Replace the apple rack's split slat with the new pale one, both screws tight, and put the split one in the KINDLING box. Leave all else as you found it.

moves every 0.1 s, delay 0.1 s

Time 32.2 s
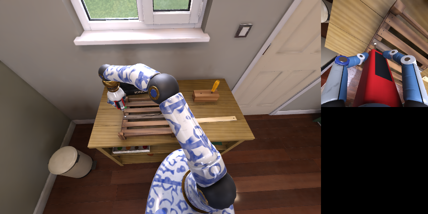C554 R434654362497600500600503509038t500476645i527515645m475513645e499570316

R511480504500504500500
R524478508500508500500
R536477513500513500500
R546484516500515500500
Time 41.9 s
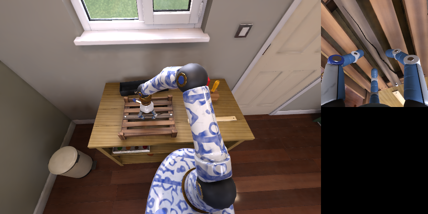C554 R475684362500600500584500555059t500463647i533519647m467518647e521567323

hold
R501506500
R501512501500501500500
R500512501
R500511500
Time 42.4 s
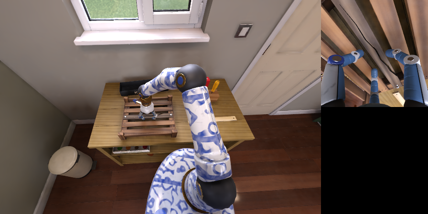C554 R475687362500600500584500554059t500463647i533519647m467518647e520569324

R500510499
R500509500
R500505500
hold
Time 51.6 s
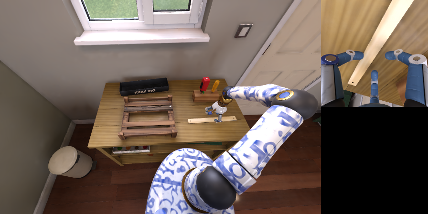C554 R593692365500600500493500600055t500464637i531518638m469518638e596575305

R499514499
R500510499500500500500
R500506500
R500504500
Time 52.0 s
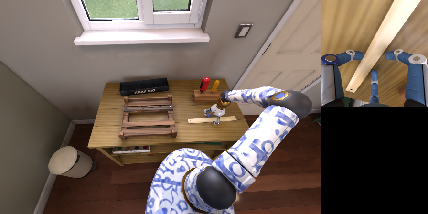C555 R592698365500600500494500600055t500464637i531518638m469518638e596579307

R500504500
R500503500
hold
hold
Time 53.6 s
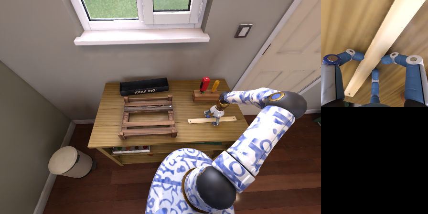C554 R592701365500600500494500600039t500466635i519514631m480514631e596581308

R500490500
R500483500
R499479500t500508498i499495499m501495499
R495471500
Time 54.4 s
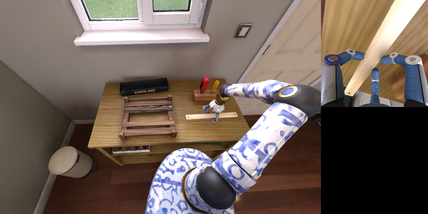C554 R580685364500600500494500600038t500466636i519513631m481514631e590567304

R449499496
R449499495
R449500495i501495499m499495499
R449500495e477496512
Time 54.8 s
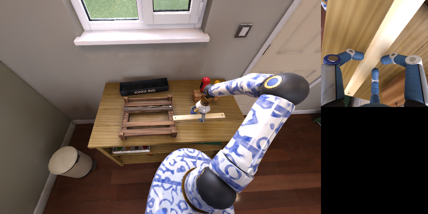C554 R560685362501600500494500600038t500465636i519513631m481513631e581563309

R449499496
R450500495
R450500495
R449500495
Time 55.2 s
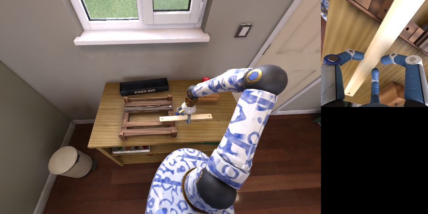C555 R535685359501600500494500600038t500465636i519513631m481513631e566561316

R449499495500501501500
R449499496e473503511
R450500496e473505511
R450500495e470505510
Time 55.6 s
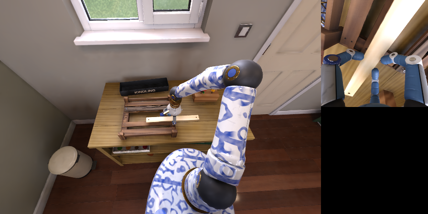C555 R512685357500600500495500600038t500465636i519513631m481513631e552562321

R449500495e469506509
R449500495e469507508
R451500496
R455501496
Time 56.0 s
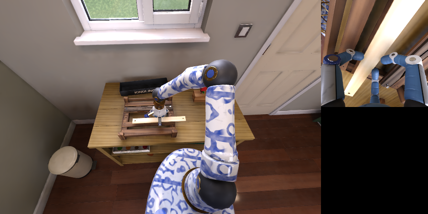C555 R489685355500600500495500600038t500465636i519513631m481513631e538565324

R461503496
R472504497
R482503498
R492501499
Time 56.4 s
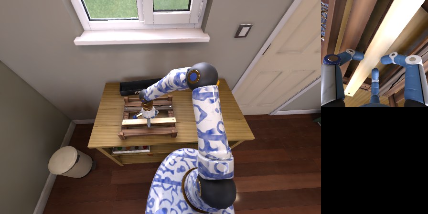C555 R476686354500600500495500600038t500465636i519513631m481513631e528568326

R498500500
hold
hold
R500500507499500500500
R500501514497500500500
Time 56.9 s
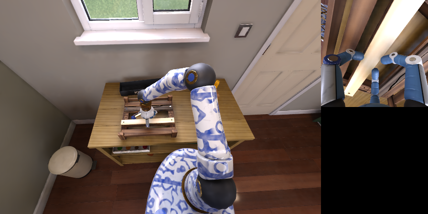C554 R475686354500600500495500600038t500465636i519513631m481513631e528569326

R499502519496500501500
R499502523496500501500
R499503522496501500500e503523512
R499504518497501500500
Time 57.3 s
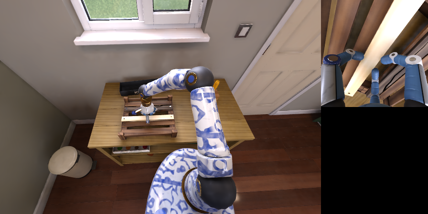C554 R475687362499600495495505600038t500465636i519513631m481513631e529575330

R500507510498500501500
R499509503
R500509501
R500508500
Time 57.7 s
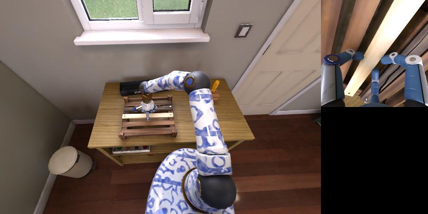C554 R474691367498600491495509599038t500465636i519513631m481513631e530583333

R501505500501500499500
R503502500
R504501500
hold
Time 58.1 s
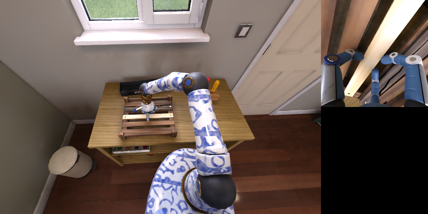C554 R475692367499600492495508600038t500465635i520513631m481513631e529583333

R501501500500500499500
R501501500500500498500
R501501501
R500500502501500499500
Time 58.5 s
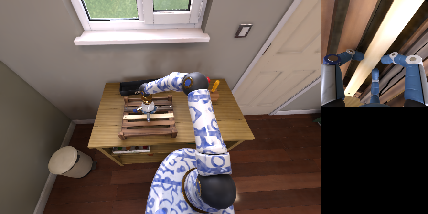C554 R476693367501600492495508600039t500465635i520513631m481513631e529583333

R500500503
R500500503501500500500
R500500502502500501500
hold
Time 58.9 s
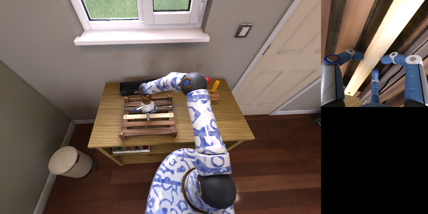C554 R475693368501600493496507600039t500465636i520512631m480513631e528583333

hold
hold
hold
R500500500501500500500t500507498i500497500m500497500
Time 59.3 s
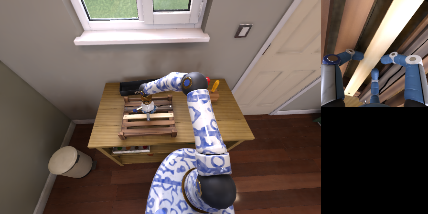C554 R475693368501600494496506600039t500465636i520512631m480513631e528583333

R500500499502500500500t500502499i500499500m500499500
R500500499502500500500t500499501i501500500m499500500
R500500498502500500500i502500500m499500500
R500498499502500501500t500497503i502501500m498501500
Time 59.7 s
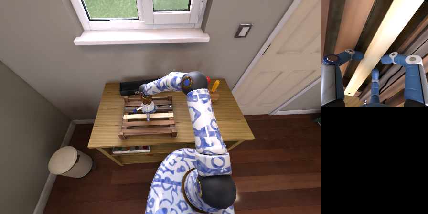C554 R475693368501600496496504600039t500464636i520513631m480513631e528582333

R500495499502500501500i503501500m497501500
R500491499t500495505i506503501m494503501
R500486500501500500500t500499502i508504504m492504504
R500484500t500503498m493503504
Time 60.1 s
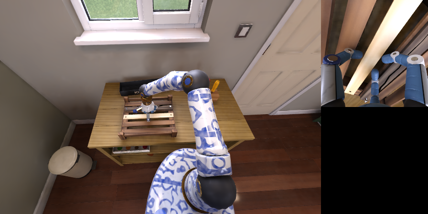C554 R475690368500600499496501600049t500460640i524515632m476515632e528577331

R500486499t500505495i504502503
R500491500t500504496
Rt500502498i501500501m499500501
hold
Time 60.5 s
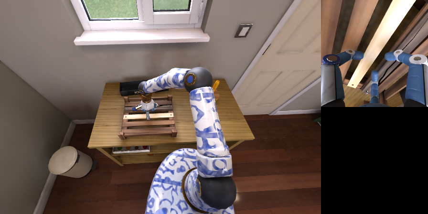C554 R475685368500600500496500600053t500465636i530518636m470517635e529575330

hold
R506497502t500502499i498499497m502498497
R512494505500501500500t500508497i493496497m507496497
R520492508500502500500t500512497i490494497m510494497
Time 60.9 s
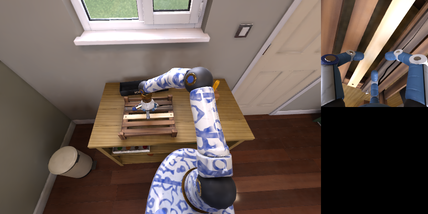C554 R477684369500600500496500600051t500466635i529517635m471516635e531574329

R529491511500503500500i491494499m509495499
R539494514500504500500i495497499e527496499
R545498517500504500500i495497500m505497500e530500500
R547500519500504500500t500502500i498499500m502499500e528501499
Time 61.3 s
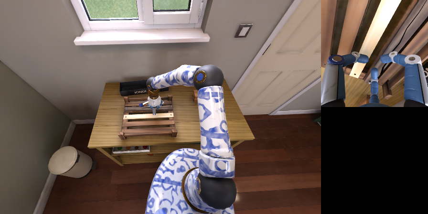C554 R491681374500600500501500600029t500477633i520511633m480511633e542572329

R547500518500504500500t500503499i497499498m503499498e526502499
R541502516500503500500t500501500i498499500m502499500e522503499
R533504513500502499500t500499500i499500500m501499500e517505500
R523505509t500501499i497498499m503498499
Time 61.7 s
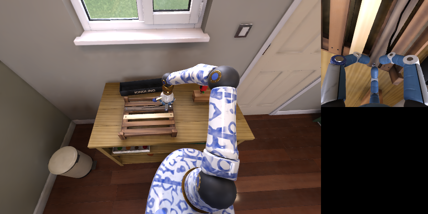C554 R510682382499600500506500600024t500479632i517510632m483510632e552574329

R514504505t500502500i499499500m501499500
R506502502t500501500i498499499m502499499
R502500501t500503499i496498498m504498498
Rt500501500i500500501m501500500
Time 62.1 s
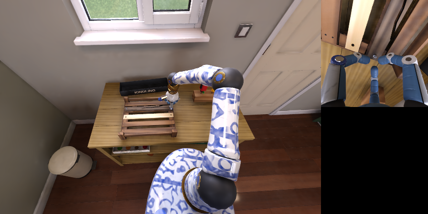C554 R516683384500600500507500600020t500480632i515509632m485508632e554575329

Rt500502499i498499499m502499499
Rt500500501i502501501m497501501
R498504500i502501501
R497508500
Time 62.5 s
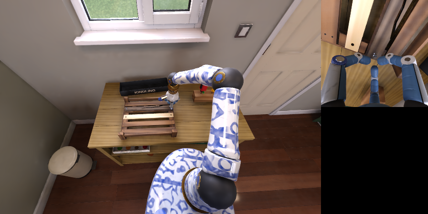C554 R516684384500600500507500600019t500482632i514508632m485508632e553575329

R498509500m499501501
R498508500
R499507500
R500507500
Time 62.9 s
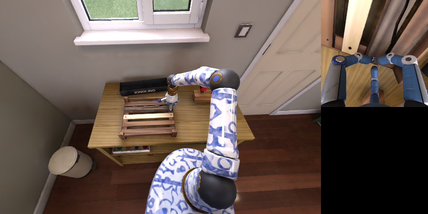C554 R515688384500600500507500600020t500482633i515509632m484509632e552577330

R500507500
R500506500
hold
hold
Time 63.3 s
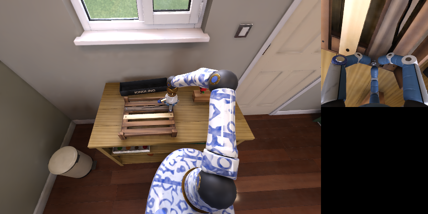C554 R515690384500600500507500600020t500482632i515509632m484509632e552579331

Rt500505500i496498500m504498500
hold
hold
Rt500504501i496498501m504498501
Ri496498501m504498501
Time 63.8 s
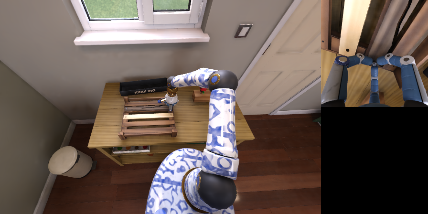C554 R515690384500600500507500600011t500487632i512507632m488507632e552579331

Rt500504501
Rt500500499i499499499m501499499
Rt500502498i497498497m503498497
hold
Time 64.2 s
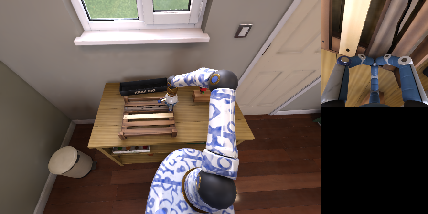C554 R515690384500600500507500600008t500488633i510506633m490506633e552579331

R500501499
hold
hold
hold
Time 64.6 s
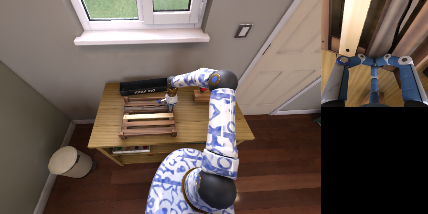C554 R515690384500600500507500600007t500489632i510506632m490506632e552579331

R501497500
R501493500
R500490499
R500490498
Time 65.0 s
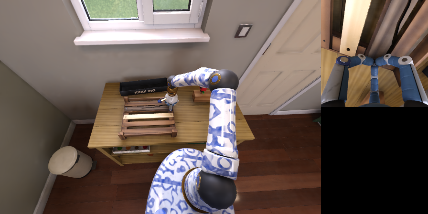C555 R515688384500600500507500600007t500488632i510506632m490506632e552577330

R501492495
R501495490
R501497482
R502498477
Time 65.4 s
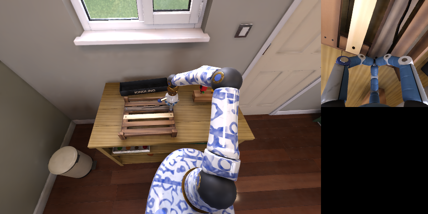C555 R515685381500600500507500600007t500488632i510506632m490506632e553574329

R502500475
R502502476
R502503481
R502503487
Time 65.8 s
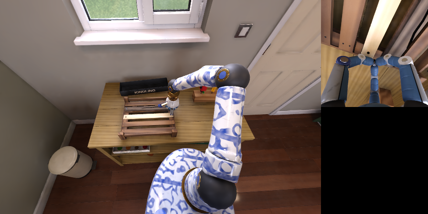C554 R516686370500600500507500600007t500488632i510506632m490506632e553567324

R501501494
R500500498
hold
hold
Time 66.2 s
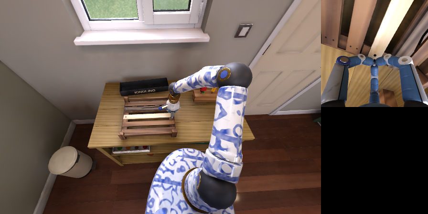C555 R517686367500600500507500600007t500488632i510506632m490506632e553566324

R498504500
R497508500500500501500
R498507500e502506504
R499505500e501505503
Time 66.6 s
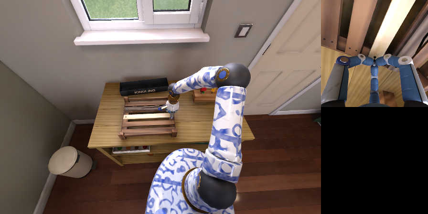C555 R516689367500600500507500600007t500488632i510506632m490506632e553568325

R499505500e499504502
R500505500e499504502
R500505500e499503502
R500504500e499503502
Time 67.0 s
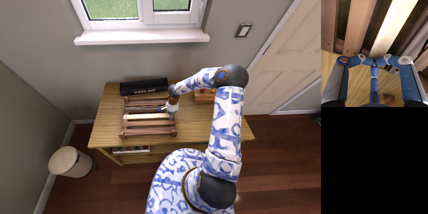C555 R516691367500600500507500600007t500488632i510506632m490506632e553569326

R500502500e499501501
Re500500501
R500500500
hold
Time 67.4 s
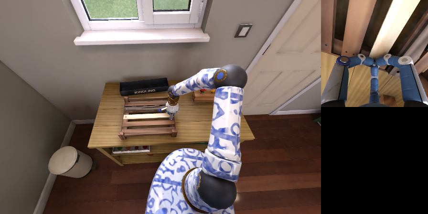C554 R515692367500600500507500600007t500488632i510506632m490506632e553570326

Ri499498499m502499499
Rt500501500i499499500m501500500
Rt500499500i500501500m499500500
Rt500498500i501501500m499501500
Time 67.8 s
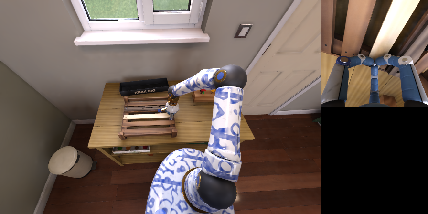C554 R515692367500600500507500600008t500488633i511506632m490506632e553570326

Ri502501499m498501499
Rt500497500i502501500m498501500
Rt500496500i504502500m496502500
Rt500496500
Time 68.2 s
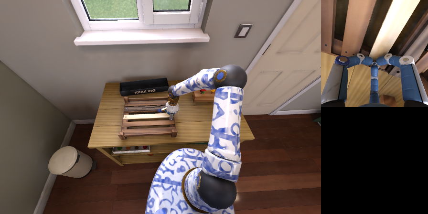C554 R515692367500600500507500600013t500485633i512507632m488507632e553570326

hold
hold
Rm499501500
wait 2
R500493500
